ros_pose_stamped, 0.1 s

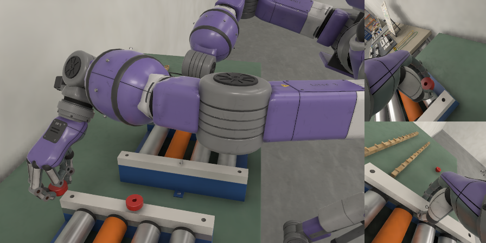R 480 -122 887, 1 0 -100, 2 -100 0, 25, tips 15 26 124, 21 66 125, 4 66 125, -12 65 122. L 680 297 938, 0 0 -100, -32 -95 0, 27, tips 15 -26 124, 23 -67 126, 7 -68 125, -10 -43 56. Base. Camera 357 684 1345, 17 -84 -51, -98 -21 1
right_pose: {position: {x: 0.4801, y: -0.1221, z: 0.8867}, orientation: {x: 1.000, y: 0.011, z: 0.004, w: 0.001}}
right_gripper: {position: 0.0250}
right_thumb: {thumb_x: 0.0150, thumb_y: 0.0261, thumb_z: 0.1241}
right_index: {index_x: 0.0207, index_y: 0.0662, index_z: 0.1254}
right_middle: {middle_x: 0.0043, middle_y: 0.0662, middle_z: 0.1253}
right_ring: {ring_x: -0.0124, ring_y: 0.0654, ring_z: 0.1220}
left_pose: {position: {x: 0.6796, y: 0.2973, z: 0.9378}, orientation: {x: 0.987, y: -0.162, z: 0.002, w: 0.002}}
left_gripper: {position: 0.0267}
left_thumb: {thumb_x: 0.0148, thumb_y: -0.0258, thumb_z: 0.1245}
left_index: {index_x: 0.0234, index_y: -0.0669, index_z: 0.1255}
left_middle: {middle_x: 0.0066, middle_y: -0.0682, middle_z: 0.1247}
left_ring: {ring_x: -0.0100, ring_y: -0.0435, ring_z: 0.0558}
base: {forward: 0.0000, left: 0.0000, turn_left: 0.000}

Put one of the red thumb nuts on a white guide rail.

right_pose: {position: {x: 0.4800, y: -0.1221, z: 0.8820}, orientation: {x: 1.000, y: 0.011, z: 0.003, w: 0.001}}
right_gripper: {position: 0.0100}
right_thumb: {thumb_x: 0.0142, thumb_y: 0.0442, thumb_z: 0.1191}
right_index: {index_x: 0.0202, index_y: 0.0565, index_z: 0.1221}
right_middle: {middle_x: 0.0041, middle_y: 0.0614, middle_z: 0.1233}
right_ring: {ring_x: -0.0120, ring_y: 0.0617, ring_z: 0.1209}
left_pose: {position: {x: 0.6795, y: 0.2974, z: 0.9379}, orientation: {x: 0.987, y: -0.162, z: 0.002, w: 0.002}}
left_gripper: {position: 0.0119}
left_thumb: {thumb_x: 0.0165, thumb_y: -0.0389, thumb_z: 0.1214}
left_index: {index_x: 0.0219, index_y: -0.0571, index_z: 0.1228}
left_middle: {middle_x: 0.0067, middle_y: -0.0643, middle_z: 0.1235}
left_ring: {ring_x: -0.0100, ring_y: -0.0436, ring_z: 0.0558}
base: {forward: 0.0000, left: -0.0003, turn_left: 0.000}
